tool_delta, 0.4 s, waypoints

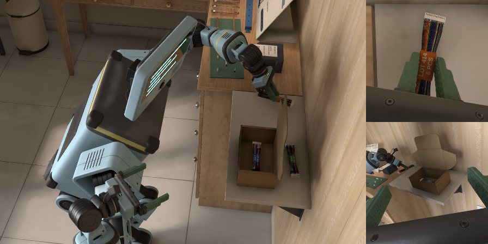R -76 1104 788, 82 7 56, 56 6 -83, 110. L 382 1350 1390, 55 80 -23, -38 0 -92, 23. Base. Camera 1417, 1 74 68, 100 -1 0

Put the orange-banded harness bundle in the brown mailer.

R500500500 L505584434468489536477 B500500500
